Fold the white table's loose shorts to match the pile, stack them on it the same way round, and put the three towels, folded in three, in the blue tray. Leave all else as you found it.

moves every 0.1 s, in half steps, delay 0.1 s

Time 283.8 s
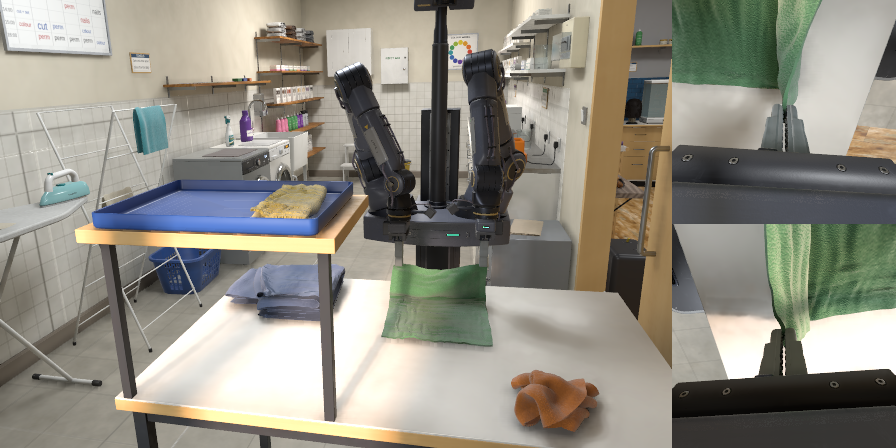C516 R543630605498600494476493403003e515504637 L597626587498600494524507597003e602498627

hold
R500498502498500500500
hold
hold
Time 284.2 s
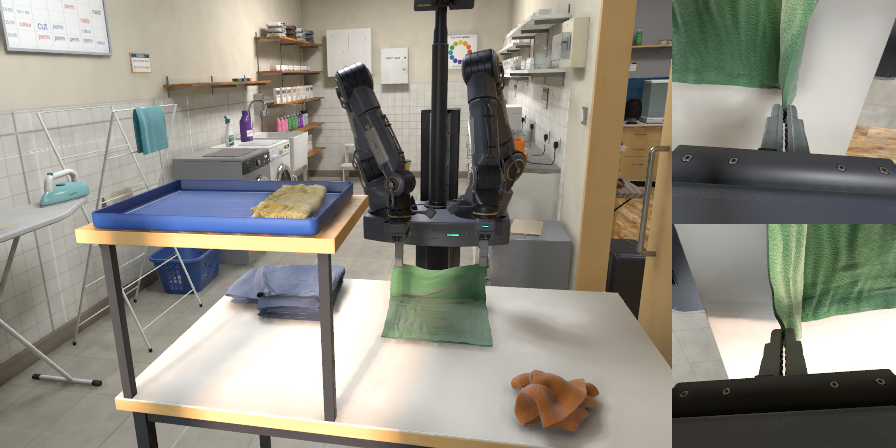C516 R543630605498600493476493403003e515504637 L597626587498600493524507597003e602498628

hold
hold
R498500491504500499500 L499502494504500499500e489508492
R495500481508500500500 L497504483508500500500e483516483
R491502470511500498500 L493508472513500498500e479524470
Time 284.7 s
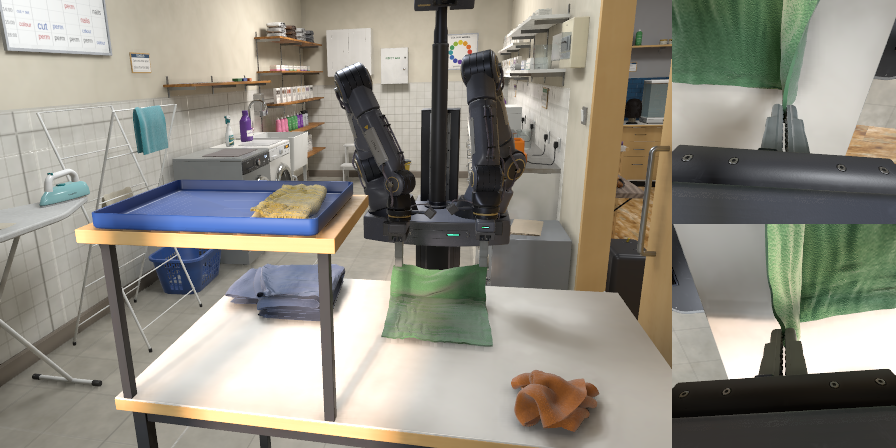C516 R542630604499600495476495403003e514505637 L596626586499600496524505597003e601499628

R491504464513500494500 L492512466515500497500e479532461
R487506459517500495500 L491516462515500495500e478538457
R487510459517500495500 L491518462515500495500
R489514459515500497500 L493520464515500495500
